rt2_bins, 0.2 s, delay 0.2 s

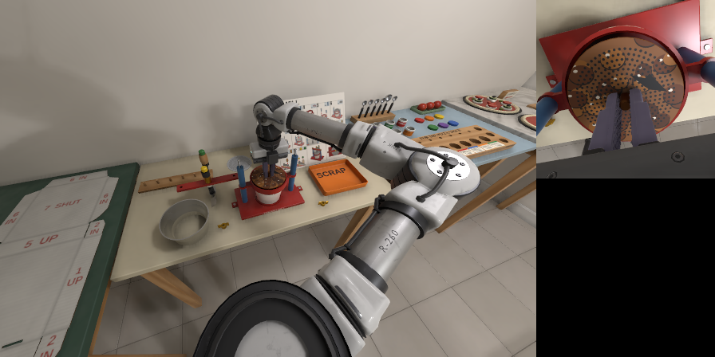R 700 25 136, 0 1 -100, 35 -94 -1, 11. Camera 251 4 567, 70 3 -71, 5 -100 0

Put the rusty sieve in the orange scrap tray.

0 111 99 132 128 128 113 255
